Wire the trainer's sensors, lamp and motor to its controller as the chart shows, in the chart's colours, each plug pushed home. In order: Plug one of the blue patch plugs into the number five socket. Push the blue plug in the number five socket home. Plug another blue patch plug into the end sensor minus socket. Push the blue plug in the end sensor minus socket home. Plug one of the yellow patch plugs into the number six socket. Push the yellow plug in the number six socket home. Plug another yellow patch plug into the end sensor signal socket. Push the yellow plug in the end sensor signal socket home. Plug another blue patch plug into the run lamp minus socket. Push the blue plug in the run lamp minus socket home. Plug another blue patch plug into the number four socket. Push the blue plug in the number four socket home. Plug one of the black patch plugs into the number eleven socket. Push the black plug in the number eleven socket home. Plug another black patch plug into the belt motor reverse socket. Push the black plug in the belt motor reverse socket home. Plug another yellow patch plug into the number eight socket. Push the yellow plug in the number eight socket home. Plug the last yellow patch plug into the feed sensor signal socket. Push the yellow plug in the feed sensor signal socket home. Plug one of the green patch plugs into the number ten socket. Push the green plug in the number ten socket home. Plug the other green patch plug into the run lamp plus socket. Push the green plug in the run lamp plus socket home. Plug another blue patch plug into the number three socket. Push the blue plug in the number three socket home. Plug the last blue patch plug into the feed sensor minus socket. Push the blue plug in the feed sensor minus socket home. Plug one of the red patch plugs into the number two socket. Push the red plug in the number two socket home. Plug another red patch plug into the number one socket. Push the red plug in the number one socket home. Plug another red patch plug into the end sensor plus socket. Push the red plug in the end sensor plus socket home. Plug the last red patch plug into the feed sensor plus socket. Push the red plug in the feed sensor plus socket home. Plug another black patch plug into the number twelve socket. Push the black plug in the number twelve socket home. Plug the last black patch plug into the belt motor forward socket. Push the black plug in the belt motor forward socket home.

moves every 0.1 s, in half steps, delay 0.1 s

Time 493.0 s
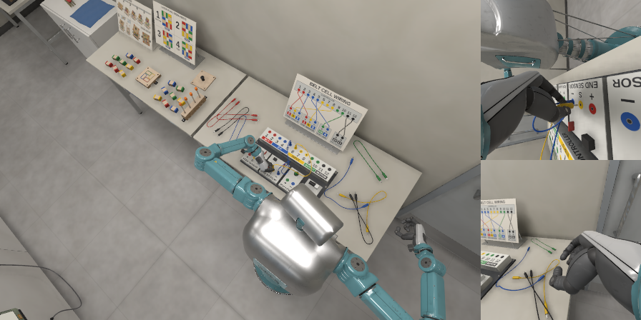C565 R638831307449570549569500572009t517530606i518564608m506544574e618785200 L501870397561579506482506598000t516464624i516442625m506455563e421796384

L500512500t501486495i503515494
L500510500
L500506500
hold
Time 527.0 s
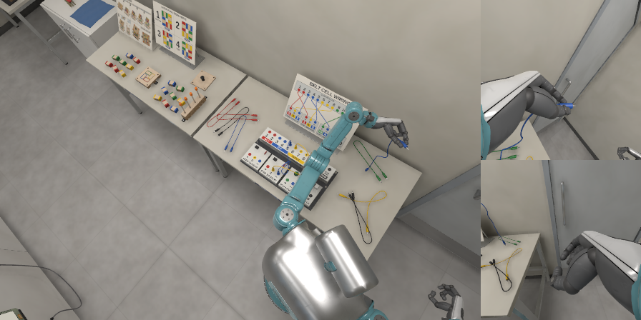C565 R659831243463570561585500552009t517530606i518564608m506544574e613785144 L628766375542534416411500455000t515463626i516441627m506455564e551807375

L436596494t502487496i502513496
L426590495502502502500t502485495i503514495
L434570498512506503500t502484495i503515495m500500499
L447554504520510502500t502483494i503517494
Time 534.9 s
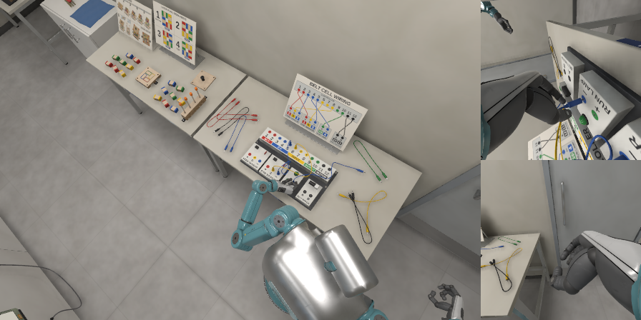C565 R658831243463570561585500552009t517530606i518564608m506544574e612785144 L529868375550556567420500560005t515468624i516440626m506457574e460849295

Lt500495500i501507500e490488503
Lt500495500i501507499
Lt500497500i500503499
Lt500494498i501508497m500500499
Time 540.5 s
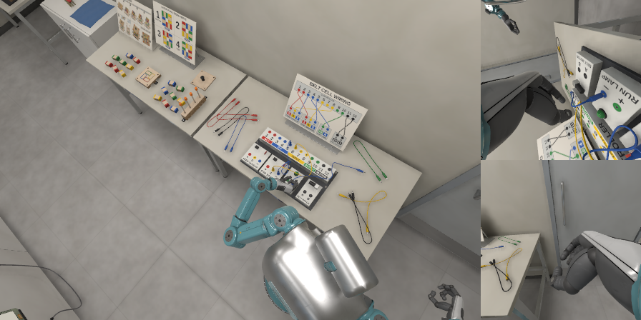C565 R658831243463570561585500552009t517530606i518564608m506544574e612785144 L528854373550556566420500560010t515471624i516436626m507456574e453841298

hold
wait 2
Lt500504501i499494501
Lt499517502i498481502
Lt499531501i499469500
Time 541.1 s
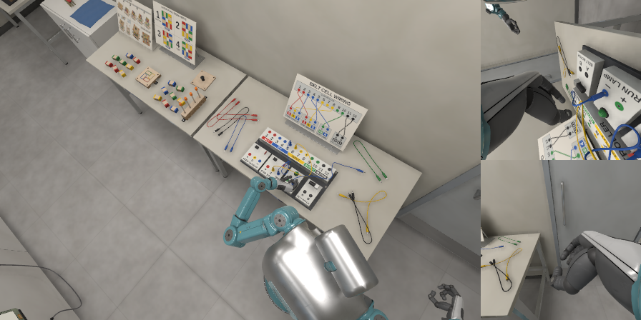C565 R658831243463570561585500552009t517530606i518564608m506544574e612785144 L528854373550555567420500560011t515471624i515434626m507456574e453841298

Lt500535498i500468497
Lt501526497i502478496
Li501489497
hold
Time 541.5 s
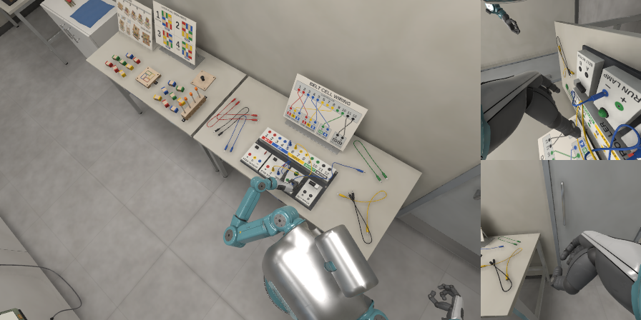C565 R658831243463570561585500552009t517530606i518564608m506544574e612785144 L528854373550555567420500560068t515509624i515397624m507456574e453841298

hold
L498500502500498500500t500496501i500504501
L498500502500498498500t500488502i500513502
Lt500485501i500517497
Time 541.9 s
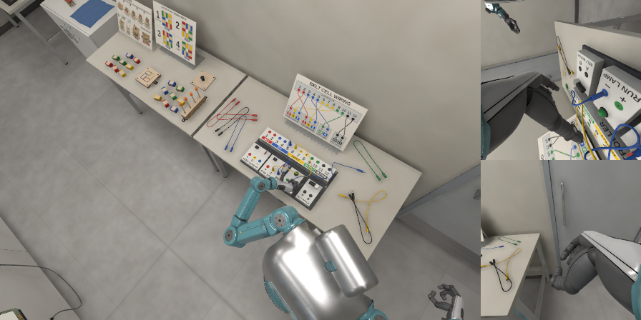C565 R658831243463570561585500552009t517530606i518564608m506544574e612785144 L528854374550555567420500560068t516510623i515397624m507456574e453841298

Lt500486496i500514494
Lt499490491i500511486
Lt500489484i501511486
Lt500491486i501511490
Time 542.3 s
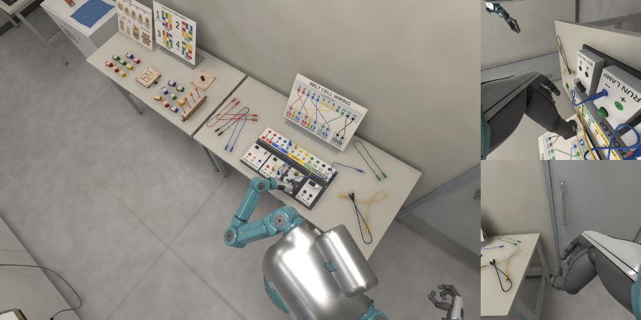C565 R658831243463570561585500552009t517530606i518564608m506544574e612785144 L528854374550555567420500559036t516490616i516420612m507456574e453842297

L500500500502500498500t501488491i501510496
Lt501489496i501509499
Lt501490499i501505500
Lt501491499i501505500
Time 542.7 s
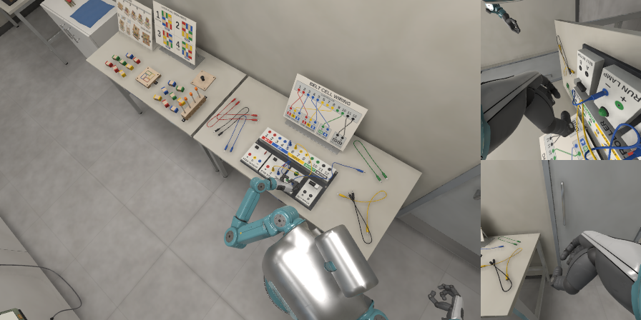C565 R658831243463570561585500552009t517530606i518564608m506544574e612785144 L528854374550554568420500560017t517476607i517432608m507456574e454842297

Lt501494500i501505500
Lt500498500i500502500
Lt500503499i501505498m500500499
Lt500503500i500501500m499500500
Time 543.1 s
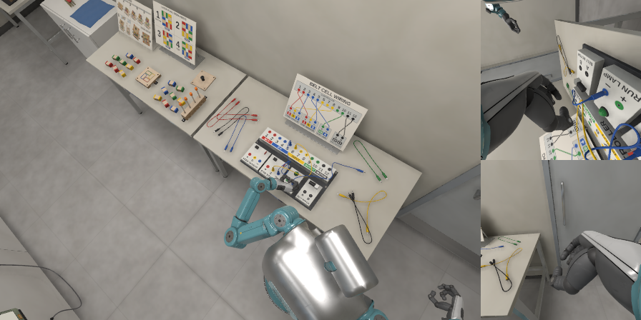C565 R658831243463570561585500552009t517530606i518564608m506544574e612785144 L528854374550554568420500560010t517471607i518435608m507456574e454842297

L500502500502500500500t500499500
L502506502t500494498i500504498m500500499
L504514502t500499500i499500500m500500501
L505522505t500498500i500502500
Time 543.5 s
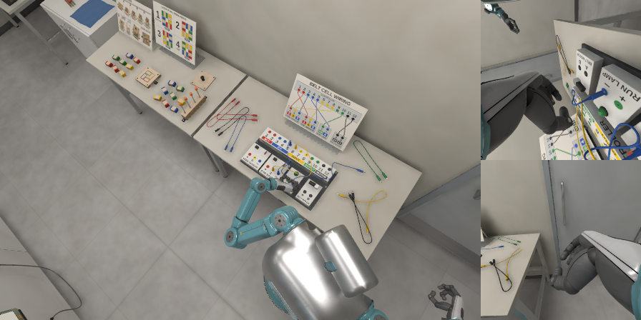C565 R658831243463570561585500552009t517530606i518564608m506544574e612785144 L528855374550553568420500560007t517469605i518439606m506457573e454843297

L505530509t500500501i499498501m500500501
L507538511i500499501
L509542511
L509540509
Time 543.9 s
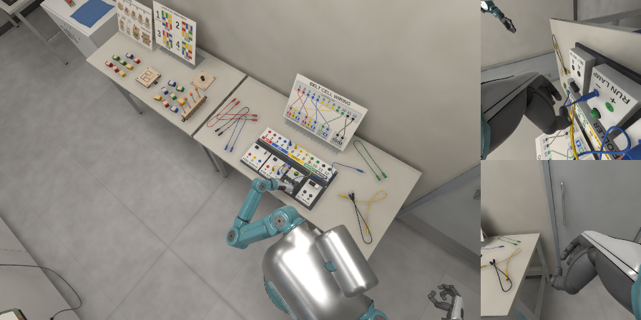C565 R658831243463570561585500552009t517530606i518564608m506544574e612785144 L529862376550553568420500560007t517469606i518437608m506457574e456845297

L507538509
L505532509
L505524507
hold
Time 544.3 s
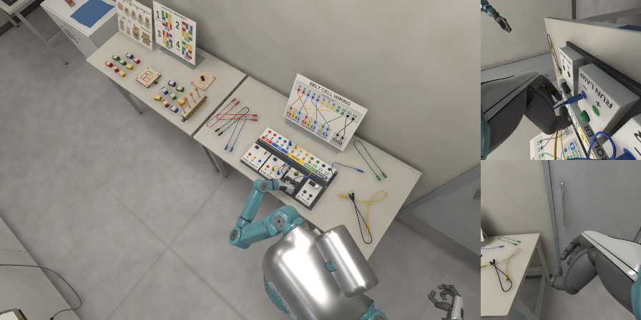C565 R658831243463570561585500552009t517530606i518564608m506544574e612785144 L531870378550553568420500560008t517469606i518437608m506457574e459848298

L500504500
hold
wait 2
Lt500495500i500505500
L502500500500502498500
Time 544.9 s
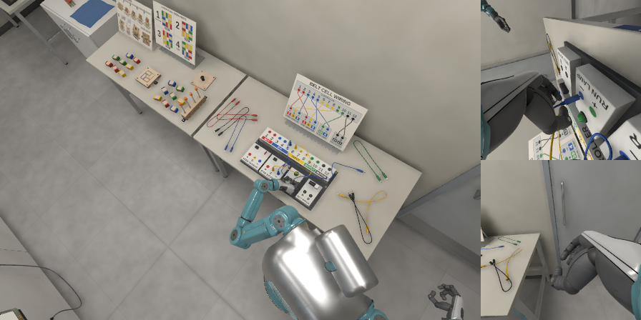C565 R658831243463570561585500552009t517530606i518564608m506544574e612785144 L531870378550553568420500559006t517468606i518438608m506457574e459848298

Li500506500
Li501506500
Lt500499500i501506500
Lt500499500i501506499
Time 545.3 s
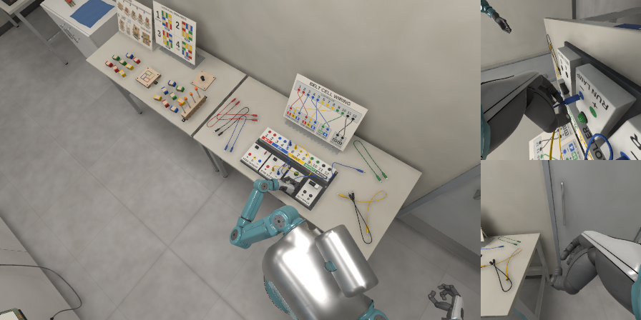C565 R658831243463570561585500552009t517530606i518564608m506544574e612785144 L531870378551553568420500560000t517464606i519445609m506457574e459849298

Lt500502500i500501499
Lt501497498i501505497m500500499
L500502500t501492496i502509495m500500497
L498504500t501489494i502511493
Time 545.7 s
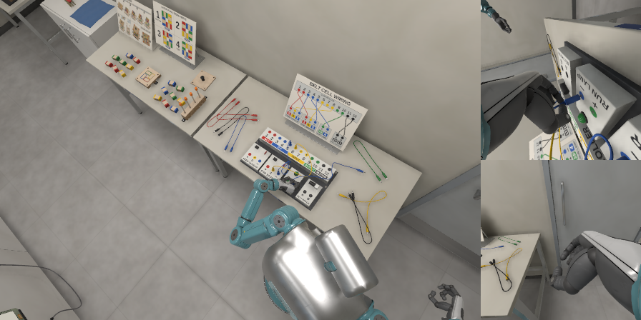C565 R658831243463570561585500552009t517530606i518564608m506544574e612785144 L531870378551553568420500560000t518465606i519447608m506457574e459849298

L498508500m500500497
L496512500m500500497
L498510500m500500497
Lm500500497
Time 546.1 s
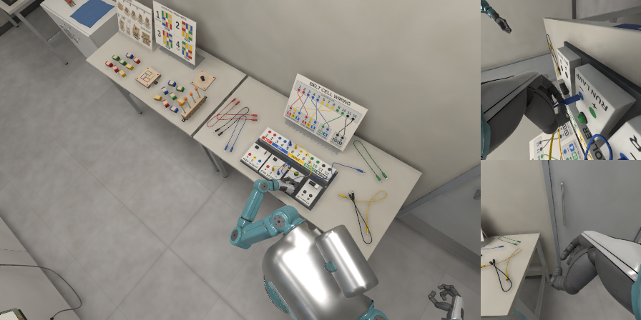C565 R658831243463570561585500552009t517530606i518564608m506544574e612785144 L531871378552552568420501560000t517463605i520447608m506457569e460849298

Lm500500497
hold
Lm500500497
L498510502
L498512502
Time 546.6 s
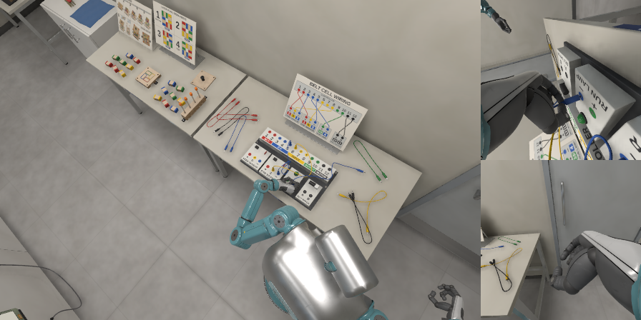C565 R658831243463570561585500552009t517530606i518564608m506544574e612785144 L531871378552552568420501560000t517463605i520447608m506457565e460849298

L498516502m500499498
L498518502
hold
hold
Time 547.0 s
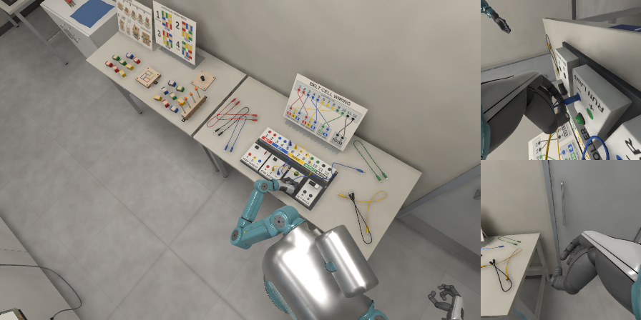C565 R658831243463570561585500552009t517530606i518564608m506544574e613785144 L531872378552552568420501560000t517463605i520447608m506456563e460849298

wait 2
L500504500t501492497i501509495m500500501
L500500500500500500500t501498500i500500498m500500505
L498498500t500505502i498491500m500500506
L496494498t499508501i496488500m500500506
L497480494t499509501i497489500m500500506
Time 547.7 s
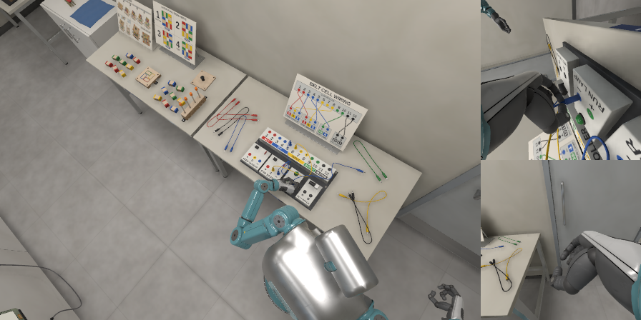C565 R658831243463570561585500552009t517530606i518564608m506544574e612785144 L531872378552552568420501560002t518465606i519442607m506456568e460849297

L493468491t500505500i499495500m500500505
L491460489t500501500m500501504
L490458487m500500502
L493472491m500500501
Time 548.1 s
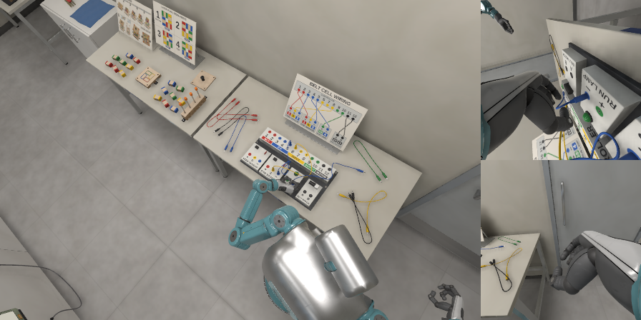C565 R658831243463570561585500552009t517530606i518564608m506544574e612785144 L530866376551552568420501560012t517472606i518434608m506456573e458847296

hold
hold
hold
L488484484t500499500i500501500
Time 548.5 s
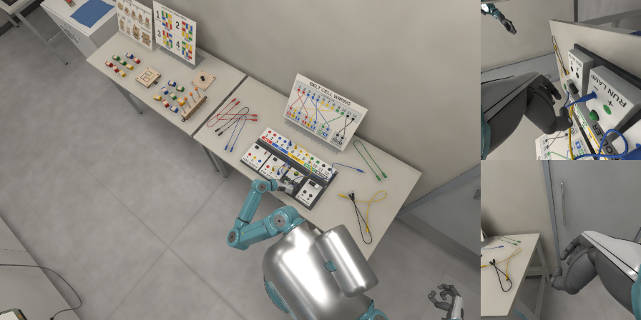C565 R658831243463570561585500552009t517530606i518564608m506544574e612785144 L529862375552552568420501560011t517471606i518434608m506456574e457845296

L479466471496500498500t500496499i500504499m500500498
L493458475487496494500t500498499i500502499m500500499
L517458490473492491500t501495498i501504498m500500498
L540462501459490487500t500501501i500499501m500500501
